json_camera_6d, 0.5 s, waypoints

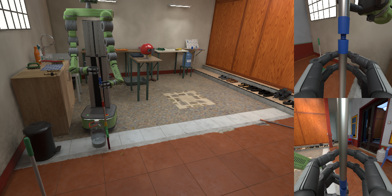R -485 -274 1644, 100 3 -3, -4 39 -92, 14, tips 18 -15 146, 18 16 146, -18 15 146, -18 -15 146. L -480 -123 1713, -68 27 -68, -73 -28 62, 13, tips 19 14 145, 18 -15 146, -18 -15 145, -18 14 145. Base. Camera 1347, 2 -92 -39
{"right": {"position": [-0.485, -0.274, 1.644], "rotation": [0.015, -0.920, -0.392, -0.035, 0.391, -0.920], "gripper": 0.014, "thumb": [0.018, -0.015, 0.146], "index": [0.018, 0.016, 0.146], "middle": [-0.018, 0.015, 0.146], "ring": [-0.018, -0.015, 0.146]}, "left": {"position": [-0.480, -0.123, 1.713], "rotation": [0.017, -0.921, -0.389, -0.735, -0.275, 0.620], "gripper": 0.013, "thumb": [0.019, 0.014, 0.145], "index": [0.018, -0.015, 0.146], "middle": [-0.018, -0.015, 0.145], "ring": [-0.018, 0.014, 0.145]}, "base": [0.000, 0.000, 0.000]}

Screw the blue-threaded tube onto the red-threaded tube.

{"right": {"position": [-0.484, -0.273, 1.646], "rotation": [0.015, -0.923, -0.385, -0.497, 0.327, -0.804], "gripper": 0.000, "thumb": [0.018, 0.011, 0.132], "index": [0.018, -0.021, 0.124], "middle": [-0.018, -0.020, 0.125], "ring": [-0.018, 0.020, 0.124]}, "left": {"position": [-0.481, -0.124, 1.711], "rotation": [0.017, -0.923, -0.385, -0.737, -0.272, 0.618], "gripper": 0.001, "thumb": [0.019, -0.011, 0.132], "index": [0.018, 0.024, 0.122], "middle": [-0.019, 0.020, 0.125], "ring": [-0.019, -0.017, 0.128]}, "base": [0.000, -0.001, 0.000]}
